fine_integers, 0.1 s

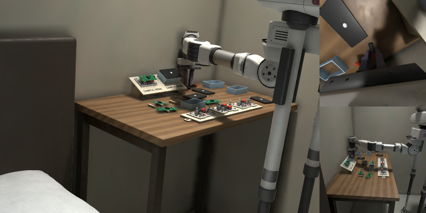R 856 -255 29, -2 0 -100, 43 90 -1, 17. Base. Camera -515 1357 480, 67 -70 -27, -70 -71 9
85622,-25497,2871,-6805,-30455,109,1702,0,0,0

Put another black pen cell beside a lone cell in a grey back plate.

85625,-25492,2171,-6824,-30438,183,2103,0,0,0
